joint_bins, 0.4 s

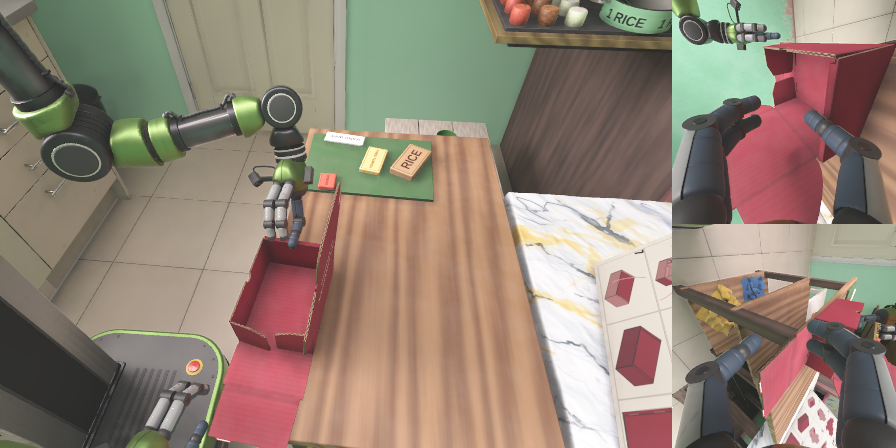R joints 5 -21 105 15 -75 -93, 365 -106 12, 20 80 -56, -8 59 81, 50, tips 0 -34 146, 12 33 147, -12 33 147. L joints 18 2 97 27 -97 -113, 472 169 114, 0 -90 -43, 25 42 -87, 48, tips 0 32 145, 12 -33 147, -12 -33 147. Torso joints 606. Base. Camera 599 -277 663, -5 66 -75, 100 7 -1

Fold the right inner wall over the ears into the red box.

129 132 139 131 114 130 101 128 128 128 128 128 128 128 128 128 128 128 128 128 128 128 167 128 128 128 128 128 128 128 128 128 128 128 128 128
